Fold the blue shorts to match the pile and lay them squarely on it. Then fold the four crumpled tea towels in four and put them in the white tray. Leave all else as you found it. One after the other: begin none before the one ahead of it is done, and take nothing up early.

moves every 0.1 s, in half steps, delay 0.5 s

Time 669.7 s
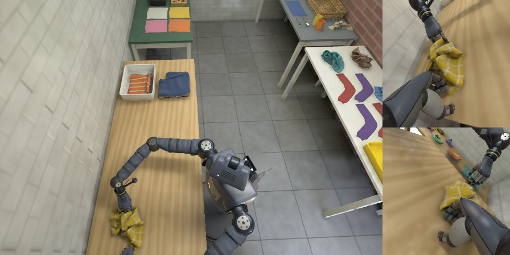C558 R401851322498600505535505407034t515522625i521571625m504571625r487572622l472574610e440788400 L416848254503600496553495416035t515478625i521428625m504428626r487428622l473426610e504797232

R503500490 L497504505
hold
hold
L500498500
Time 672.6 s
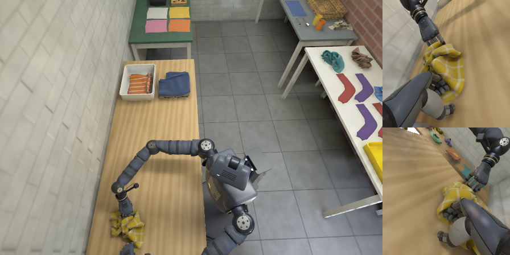C558 R403852317499600505534505406035t515522625i521572626m504572625r487572622l472574610e440789396 L415852257503600496552495415035t515478625i521428626m503429625r487428622l473426610e502799234

R498504526500520500500i500498500 L514504485500482500500
R501504525502524501500 L515504487500478500500
R504504524503526499500i499498500m500499500 L516504490498476499500
R507504521503526499500 L516504490498476499500
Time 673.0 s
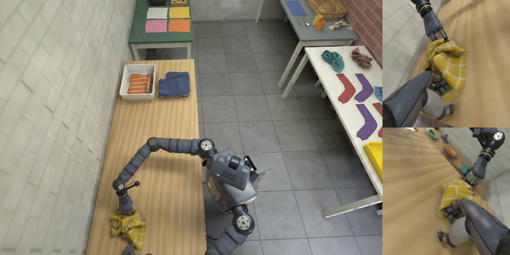C558 R402852322499600505527505404036t515522625i522573625m504572625r487572622l472574610e440788402 L417852254503600496560495420035t515478625i522427626m504429625r487428622l473426610e506799230

R510504521502526501500 L516504490501478498500m499500500
R513504520502528501500 L517504493501478498500
R515504519500528500500 L519504494500476500500m499499500
R518504518500528500500 L519504494498476499500
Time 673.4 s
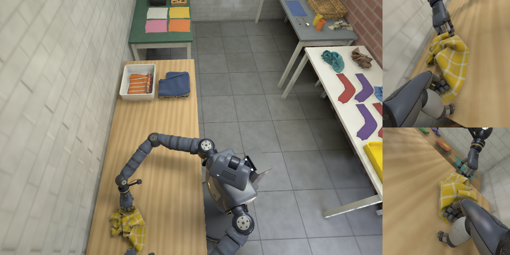C558 R403852327500600506508506400035t515522625i521572625m504572625r487572622l472574610e442787410 L421852251503600496573495431034t515478625i521429625m504429625r487428622l473426610e512799224

R519504516501528498500i500499500 L518504495498476499500
R518504513501528498500 L517504497500478500500
R517504511502526501500 L517504497501480498500m501500501
R520504510502528501500i501499500m500501500 L518504500501482498500
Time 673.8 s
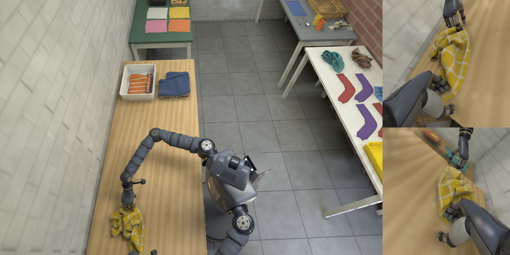C558 R405852331500600505488505401035t515522625i521572625m504571625r487572622l472574610e444784418 L424852250504600497583495445035t515478625i521429625m503429625r487428622l473426610e518798220

R520504510501528498500 L518504500498484499500i500501501
R520504510501528498500 L518504500498486499500
R521504511503528499500 L516504499499486497500
R522504509503526499500m500499500 L516506499501486498500
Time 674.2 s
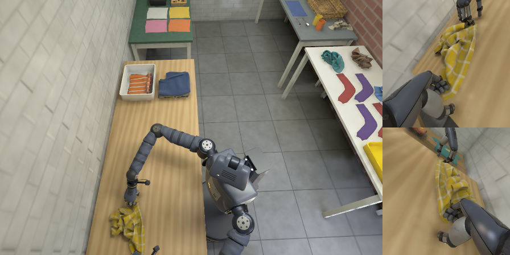C558 R409852333501600505471505404034t515522625i521571625m504571625r487572622l472574610e446780423 L428852249504600498590495457035t515478625i521429625m504428625r487428622l473426610e522797216

R523504507502526501500 L518506500501486498500
R525504508500528500500 L518504500499486497500
R525504508501528498500 L518504500499486497500i501501499
R524504505501524498500 L515504501498486499500
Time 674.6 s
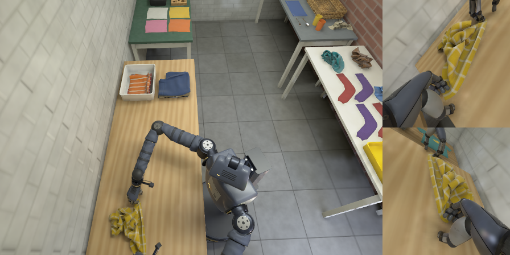C558 R414852335503600505450506414035t515522625i521571625m504572625r487572622l472574610e448777426 L431852250504600498595495469035t515478625i521428626m504428626r487428622l473426610e526796214

R519504503503520499500i499499499 L513504500498490499500m500500499
R513504502503512499500 L509504500501494498500
hold
R502502501500502500500m500501500 L500502500m499500500
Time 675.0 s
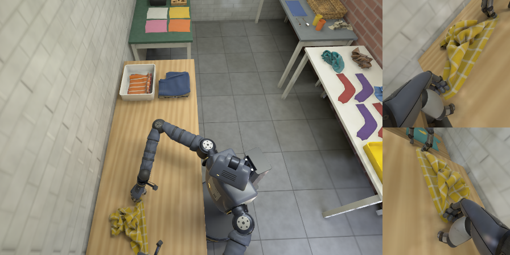C558 R418852337503600504436505424034t515522625i521571625m504571625r487572622l472574610e449777428 L434852250505600499597495478035t515478625i521428626m504428626r487428622l473426610e529796213

Ri500500501 L500502500498500499500i499501500
hold
Ri500501501
R500498500
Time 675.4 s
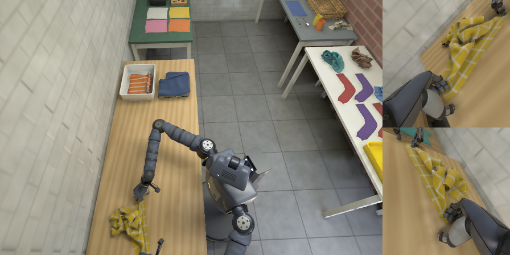C558 R421852337504600504429506430034t515522625i521571625m504571625r487572622l472574610e449778428 L436852250505600499598495483035t515478625i522429625m504429625r487428622l473426610e530796212

R501492503501502498500i501501500
R500488500500508500500
R496488491500518500500
R494496486500526500500
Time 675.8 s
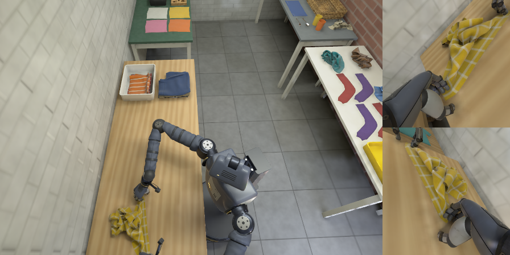C558 R421852337504600504428505431034t515522625i521571626m504572625r487572622l472574610e449778428 L436852250505600499598495483035t515478625i521429625m503429625r487428622l473426610e530796212

R491502482500532500500
R493504487502526501500 Lm501500500
R496502494
hold
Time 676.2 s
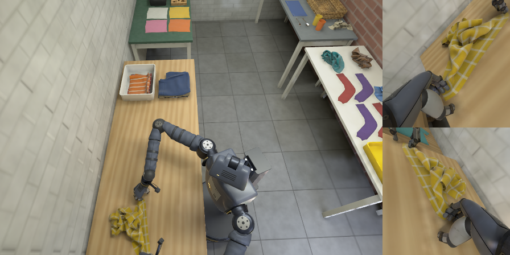C558 R421850337504600504424506436035t515522625i521572625m504572625r487572622l472574610e449777428 L436852250505600499598495483034t515478625i521429625m503429625r487428622l473426610e530796212

Li500499500
R501500498500500500500
hold
hold
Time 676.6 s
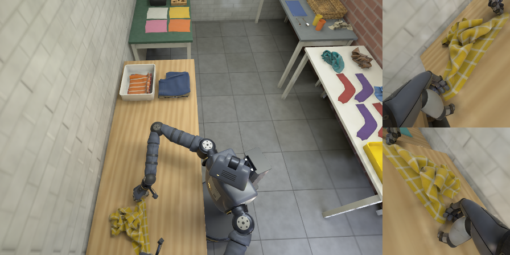C558 R419850334505600503414506449035t515522625i521572625m504572625r487572622l472574610e446778423 L436852250505600499598495483034t515478625i521429625m504429625r487428622l473426610e530796212

hold
R502500492497500501500
R505502485 Li501499501m499499501
R504504487
R502508492
R500506496
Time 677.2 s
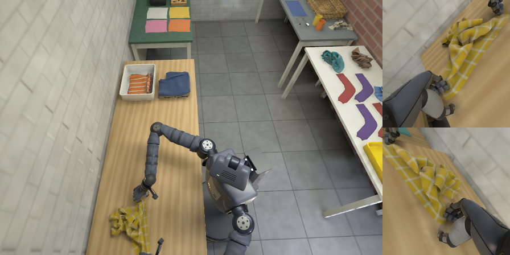C558 R419850334505600503414506449035t515522625i521572625m504572625r487572622l472574610e446778423 L436852250505600499598495483034t515478625i521429625m504429625r487428622l473426610e530796212

Li500499500
hold
hold
hold
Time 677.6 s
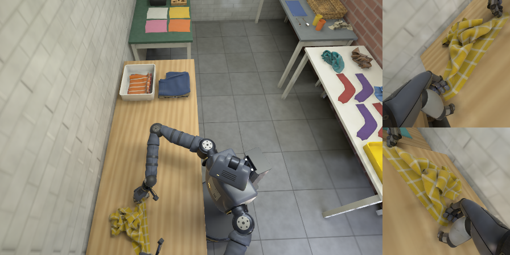C558 R420851331504600502414505449035t515522625i521572625m504572625r487572622l472574610e445779421 L436852250505600499598495483035t515478625i522429626m504428626r487428622l473426610e530796212

R500502500 Li499498500m501500500
R500504500
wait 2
R500502500i499500500
Lm500499500
hold
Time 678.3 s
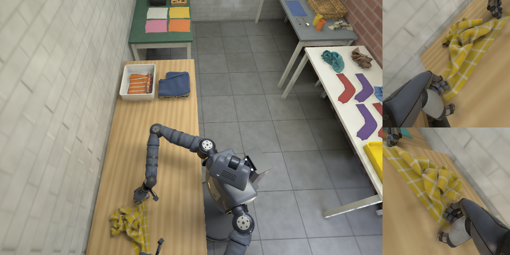C558 R420852331504600502414505449035t515522625i521572625m504572625r487572622l472574610e445779421 L436852250505600499598495483035t515478625i521428625m504429625r487428622l473426610e530796212

Li501499500
hold
hold
R500504500
Li500500501
Rm500500501 Lm499500501
Ri501500500
Lm499500500
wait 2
Lm501500500
hold
Li500500499
hold
Ri499500500 B498500499
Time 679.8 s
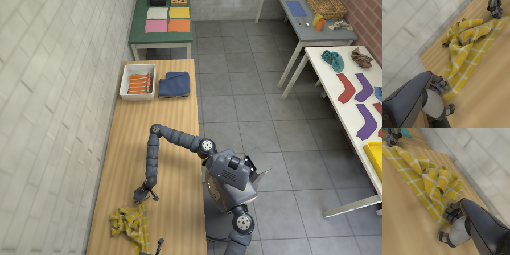C558 R420852331504600502414504449035t515522625i521571625m504571625r487572622l472574610e445780421 L436852250505600499598495483035t515478625i521429626m504429625r487428622l473426610e530796212

B491500497
B480500495
B469500493
B459500491
B451500489
Li500499501m499499501 B444501487
B439501485
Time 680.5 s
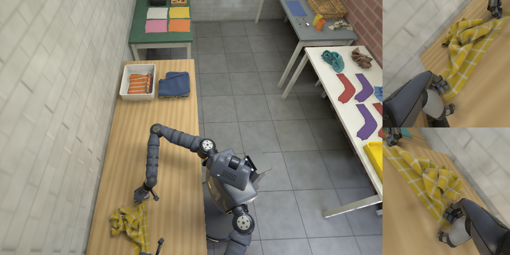C558 R422852332504600502414504450035t515522625i521571625m504571625r487572622l472574610e449779423 L437852251505600499598495482034t515478625i521429625m504429625r487428622l473426610e533796214

Ri501500500 Li500500501 B435501484
B432501485
B431501484
Ri500499500m500501500 B432501484
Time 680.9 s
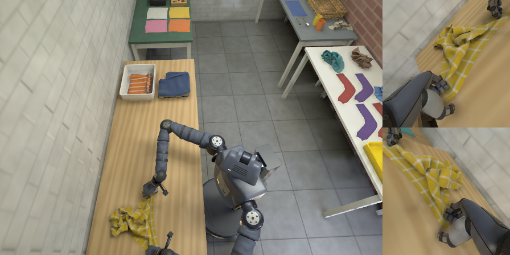C558 R442852345504600502412504453035t515522625i521572625m504571625r487572622l472574610e471780434 L455852264505600498598495479035t515478625i521428625m504429625r487428622l473426610e547796222

Li500501500m501500500 B435501484
Lm501500499 B440501486
Li500502499 B446501488
B454501490
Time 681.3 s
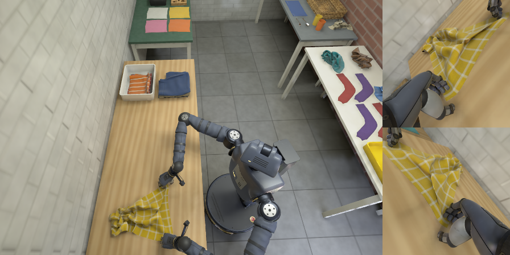C558 R469852361504600502410504457035t515522625i521572625m504571625r487572622l472574610e502780448 L478852279504600498597495474035t515478625i521428626m503428626r487428622l473426610e568796233

B462500492
Ri500498500 B472500494
Rm500499500 B482500495
Li500499500
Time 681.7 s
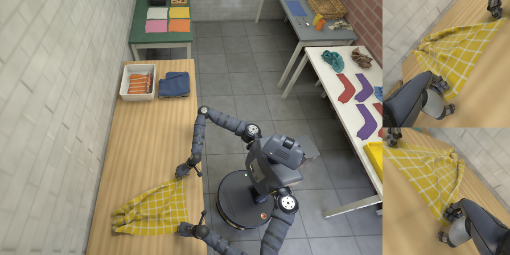C558 R495852375504600501408504461035t515522625i521572625m504572625r487572622l472574610e531780460 L500852292504600498595495470035t515478625i521429626m504428625r487428622l473426610e588796242

hold
Ri499499500
hold
Rm500502501 Li500498501m500500501
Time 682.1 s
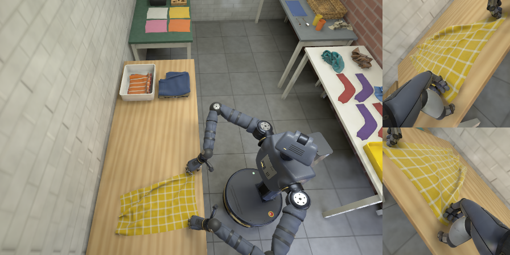C558 R507852380504600501407504463035t515522625i521572626m504572625r487572622l472574610e545780465 L511852298505600498595495468034t515478625i521430625m504428625r487428622l473426610e597796246

Ri500502500
hold
Ri500502500
Li501498500
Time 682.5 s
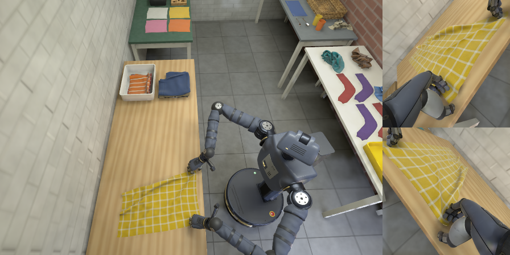C558 R507852380504600501407505463033t515522625i521569625m504570625r487572622l472574610e545780465 L511852298505600498595495468034t515478625i521430625m504428625r487428622l473426610e598796246

Ri500502500m500502501
R500500500 L500500500m499500500
R500494500500504500500
R498490499501510498500i501501500
R491490496501516498500i500499500m500501500 Lm500499500
R487496494500520500500i500499500m500499499 Li500499501
R492506494500518500500
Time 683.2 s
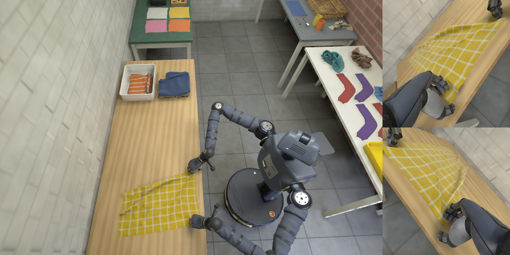C558 R508852381504600502407505463035t515522625i521572625m504571625r487572622l472574610e545780465 L511852298505600498595495468035t515478625i521428625m504429625r487428622l473426610e597796246

R496512496500512500500 Li499500500
R498510499
hold
hold
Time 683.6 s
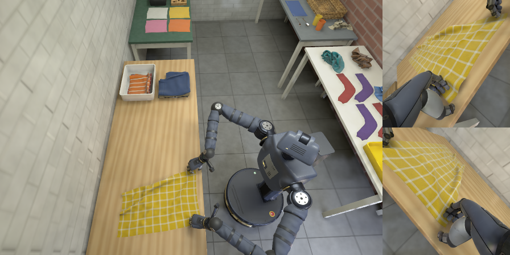C558 R506851380505600501403505475035t515522625i521572625m504572625r487572622l472574610e544779463 L511852298505600498595495468035t515478625i522428626m504428625r487428622l473426610e597796246

L500502500
R500504500 L500504500
Lm501501500
L500504500
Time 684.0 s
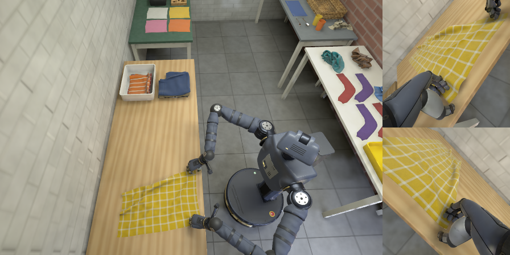C558 R506852379505600501402505479034t515522625i521571625m504571625r487572622l472574610e543780461 L511852298505600498595495468035t515478625i521428625m504428625r487428622l473426610e597796246

Rm500501501
Ri501501501 L500506500
R504504502 L502506501500498500500i500501500
R508504502500502500500 L504506500500496500500
R513506500501502503500 L511506501502494501500
R520506501501502503500 L517506502501492503500m499499500
R525506504500504504500 L519506503500488504500i501500500
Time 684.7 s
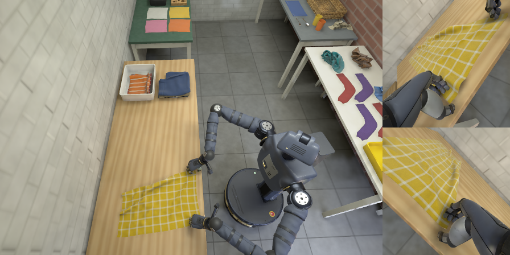C558 R506852379505600501402505478034t515522625i521571625m504571625r487572622l472574610e543780461 L511852298504600498595495468035t515478625i521428625m504429625r487428622l473426610e598796246

R527506504500504504500 L521506504503486504500
R524506505498504508500i500498499m499499500 L521508504503486508500
R522508504496502516500 L519508503504490515500
R521510504496502521500i499498499 L519510503504492520500
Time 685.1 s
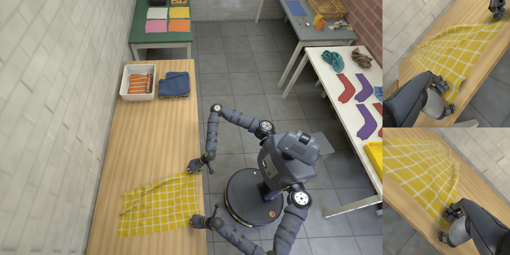C558 R508852380503600501402503480036t515522625i521573626m504572626r487572622l472574610e543781462 L512852299502600499596498472035t515478625i521429625m504429625r487428622l473426610e599796245

R519510503497502523500i499500500 L517510502505494522500
R517510502497502523500m500498500 L515510501504494524500
R517510502496502522500 L515510501504494524500
R515510501495502524500m501498499 L517510502504494524500m501501501
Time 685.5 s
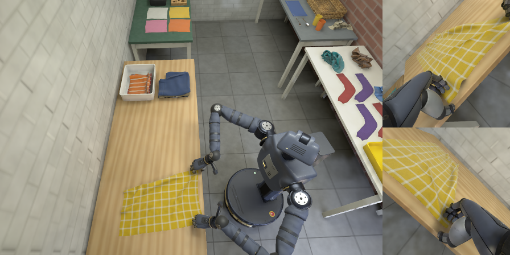C558 R513852380492600499402492482035t515522625i521571625m503572626r487572622l472574610e544783463 L516853299492600501598508482035t515478625i521428625m504428625r487428622l473426610e604798243

R514510503496502525500 L515510501504494524500i499501501m501502501
R514510503497502523500 L514512503505494525500i499500500
R515510501497502523500m500498500 L513512502504494524500
R513512500496502525500m500498500 L514512503504496524500m500504499
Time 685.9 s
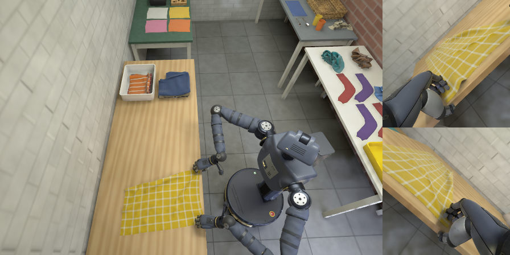C558 R516854381475597496405475484035t515522625i521571625m503573626r487572622l472574610e545788464 L518854300474597503596526487036t515478625i522428625m504427625r487428622l473426610e612803240

R513512500496500525500 L513514502504496524500
R513512502496500525500 L513514502504496524500m500505499
R513512502496500525500i501500500m500496499 L513514502504498524500m500505499
R509512500496500522500 L511514501503498521500m500505498
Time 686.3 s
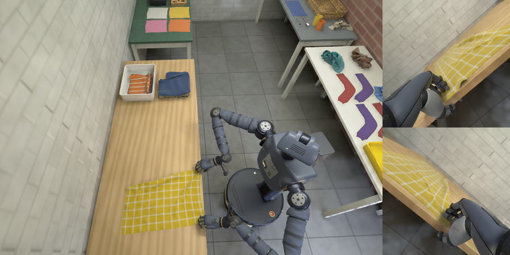C558 R518855381458590494411457487035t515522625i521571625m504572625r487572622l472574610e544794462 L521855300457590503590543491036t515478625i521429625m504426626r487428622l473426610e619810239

R506510501498500517500 L506512501501498516500m500506498
R504508500499500511500 L504510502502498510500i501501500
R502506501i500499500m500496499 L502508501
L500506500500500500500i501502500
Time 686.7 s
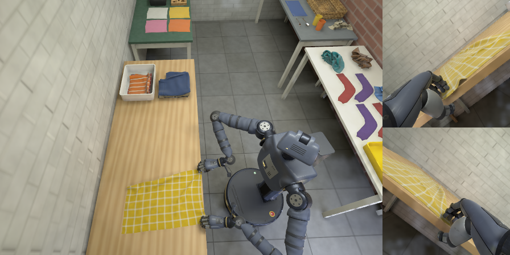C558 R519856381443582492419443488036t515522625i521572625m504573626r487572622l472574610e544801460 L522856300442582504581558494036t515478625i521428625m504427626r487428622l473426610e627817240

Ri500498500m500495499 L500506500m500506498
Li500502500
R502504501 L503506499m500506499
R506506501i499498500 L504506500
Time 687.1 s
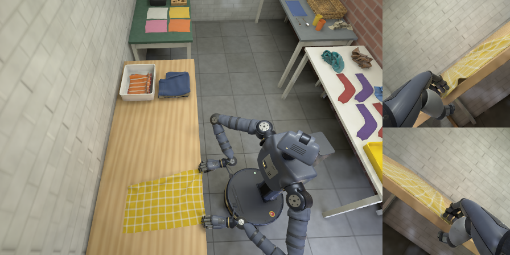C558 R520857381436576491425435489036t515522625i521572625m504573625r487572622l472574610e545805458 L523857300435576504576565495036t515478625i521428625m504427625r487428622l473426610e630821242

R509506500e506514505 L506506501
R509506500e511520510 L509508500i499502500
R506504501i500497499e509514509
Rm501495499 L504506500i499503500
Li500503499
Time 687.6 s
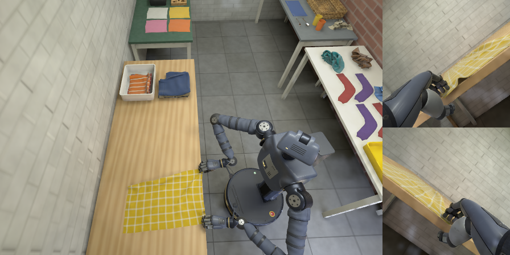C558 R521857381436576491425435489035t515522625i521572626m504572625r487572622l472574610e545805458 L523857300435576504576565495035t515478625i521428626m504428625r487428622l473426610e630821242

R500506500
Rm500495499 Lm500506498
hold
Rt500502500i500497500m500497499r500498500l500498500 Lt500498500i500503500m500504499r500502500l500501500
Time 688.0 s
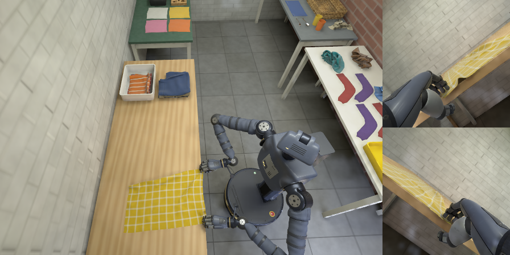C558 R522857381436576491425435489035t515522625i521571625m505572625r487572622l472574610e546808459 L524857301435576504576565495035t515478625i521429625m504429625r487428622l473426610e631821241

Rt500505499i500498500m500498499r500494500l500495500 L498506499t500495499i500501500m500502500r500506500l500506500
R497504501t500502500i500499500m500499500r500498500l500499500 Lt500498500m501500500r500502500l499500500
R496502500t500504499i500498500r500496500l500496500 L496504500t500495499i500502500m500501500r500505500l500505500
Rt501512497i500493498m500496499 Lt501488497i500507499m500504499
R494500499t500503500i500495500m500495500r500498500 L494502499t500497500i500504500m500505500r500502500l500503500
Rt500501501r500498500l500497499 Lt500499501i500504500r500502500l500503500
R496500500t499497502m500496501r500498500 L496502500i500498501m500504501
R496500500t500502501i500496500m500495500r500497500l500497500 L496502500t500501500i500501500m500501500r500503500l500503500
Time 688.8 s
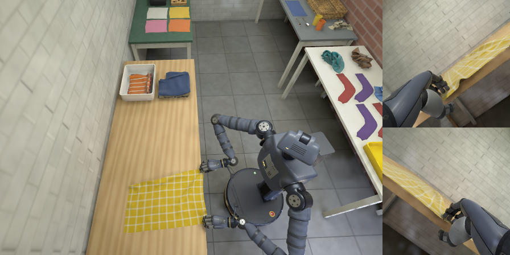C558 R522857381436576491425435489031t515525624i521571625m504572625r487568622l472571610e546807460 L524857301435576504576565495031t515475624i521429625m504429625r487431622l472429610e631821241

R494500499i500495500m500494500 L494502499t501490497i500506499m500503499r500503500l500503500
R494502499t500505499i500498500m500498499r500496500l500497500 L494502499t500496500i500506500m500506500r500504500l500503500
R494502499t500502500i500499500m500498500r500498500 L496500500t499498501m500504500
R494502499t500504499i500498499m500498499r500496500l500496500 L496500500t499501501i500505500m500504500r500504500l500503500
